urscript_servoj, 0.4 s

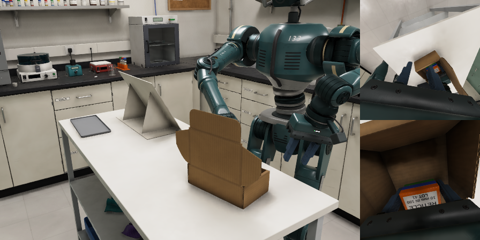R joints 80 -8 -115 51 -83 66 -32, 505 52 18, -1 -1 -100, -100 -2 1, 85. L joints 104 57 -116 88 -63 67 -112, 498 288 183, 1 -34 -94, 72 -65 24, 40. Torso joints 487. Base. Camera 1242 634 555, -65 -69 -32, -73 69 -3
servoj([1.3906, -0.1319, -2.0067, 0.8845, -1.4465, 1.1504, -0.5625]) # right
rq_move(59) # right
servoj([1.8158, 0.9954, -2.0283, 1.5352, -1.0954, 1.1730, -1.9482]) # left
rq_move(161) # left
set_torso([0.487])
set_base([0.000, 0.000, 0.0000])

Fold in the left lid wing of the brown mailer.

servoj([1.4377, -0.1108, -1.9898, 0.9406, -1.4355, 1.1776, -0.5399]) # right
servoj([1.7153, 0.9854, -1.9676, 1.3881, -0.9185, 1.1550, -1.9684]) # left
rq_move(152) # left
